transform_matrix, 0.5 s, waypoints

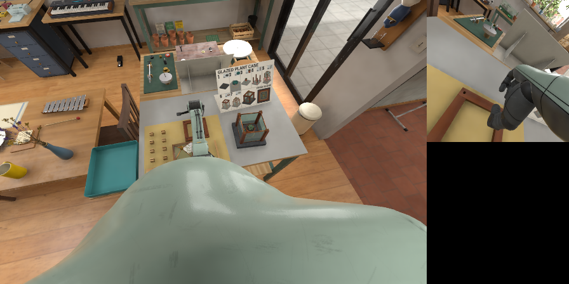R 757 -43 79, 0 0 -100, 99 -12 0, 22, tips 22 28 128, 22 86 130, 8 52 89, -13 49 79. Camera 92 -15 934, 45 -11 -89, -23 -97 0
matrix: 0.121 0.993 0.002 0.757 0.993 -0.121 -0.005 -0.043 -0.005 0.003 -1.000 0.079; gripper: 0.022; thumb: 0.022 0.028 0.128; index: 0.022 0.086 0.130; middle: 0.008 0.052 0.089; ring: -0.013 0.049 0.079

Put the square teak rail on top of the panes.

matrix: 0.033 0.999 0.005 0.760 0.999 -0.033 0.004 -0.032 0.004 0.005 -1.000 0.061; gripper: 0.025; thumb: 0.022 0.026 0.129; index: 0.022 0.087 0.131; middle: 0.008 0.052 0.090
